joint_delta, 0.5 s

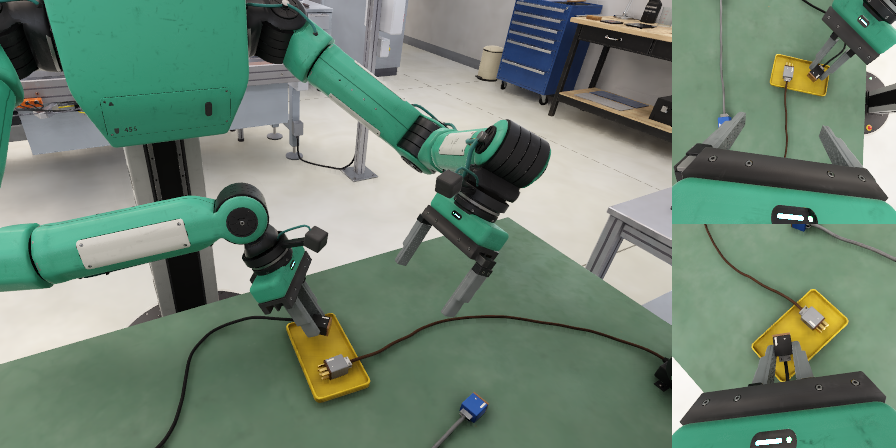R joints 59 15 -75 98 -133 71 27, 582 104 44, 33 39 -86, 77 -64 0, 24. L joints 52 36 -34 85 -100 100 -60, 659 245 137, -1 -47 -88, -100 6 -1, 110. Torso joints 664. Camera 1015 -116 546, -72 42 -55, 47 88 6

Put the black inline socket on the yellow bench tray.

R476494489499445501557517 L501500498500501500501500
